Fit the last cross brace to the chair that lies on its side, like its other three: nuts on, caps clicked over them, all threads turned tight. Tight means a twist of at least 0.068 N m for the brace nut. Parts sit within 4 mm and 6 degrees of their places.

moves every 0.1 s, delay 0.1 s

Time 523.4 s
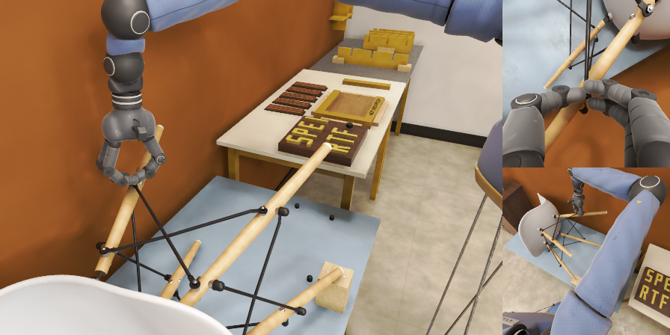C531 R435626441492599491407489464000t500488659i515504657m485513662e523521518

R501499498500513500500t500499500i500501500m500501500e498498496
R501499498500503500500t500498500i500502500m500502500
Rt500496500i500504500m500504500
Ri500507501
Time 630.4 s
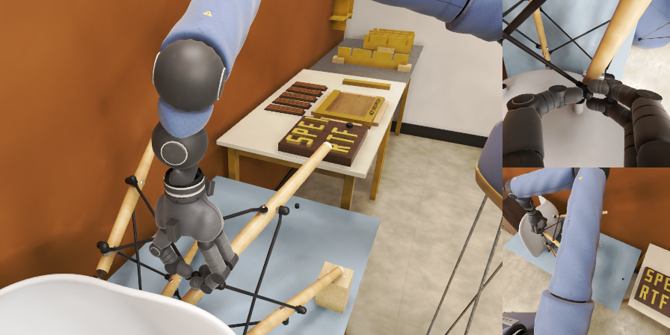C531 R478632373500600499592500461004t500484658i515511660m485511660e510506470

R501502499
R501501499
R502501499
R502501499
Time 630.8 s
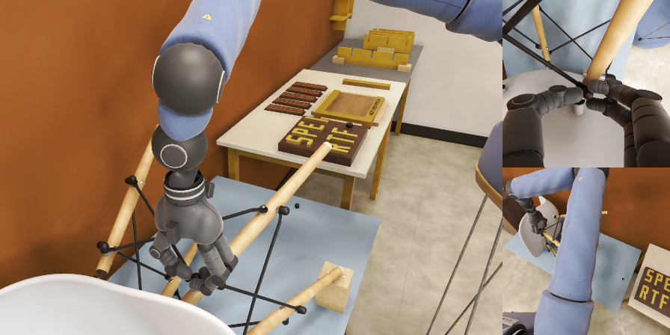C531 R478633373500600499592500461004t500484658i515511660m485511660e510507470

R501501499
R501501499
R501502499
R501499499
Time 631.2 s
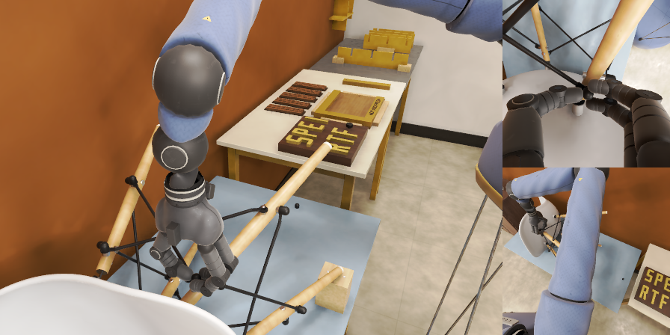C531 R478633373500600499592500461004t500484658i515511660m485510660e510507470

hold
hold
hold
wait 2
Rt500501500i500498499
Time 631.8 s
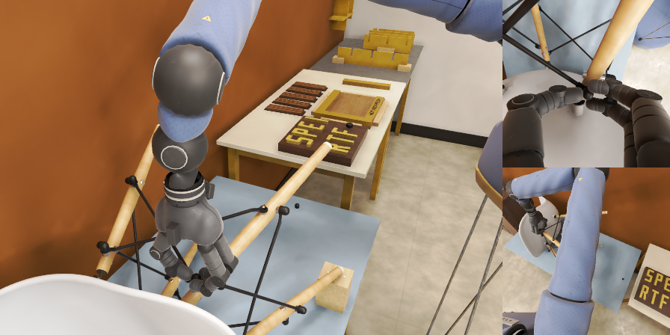C531 R478633373500600499592500461005t500484658i515512660m485511660e510507470

Ri500499500m500499500
Rt500499500i500501500m500501500
Rt500498500i500502500m500502500
Rt500497500i500503500m500504500
Rt500496500i500505500m500505500
Rt500494500i500509500m500510500
Rt500496500m500507500
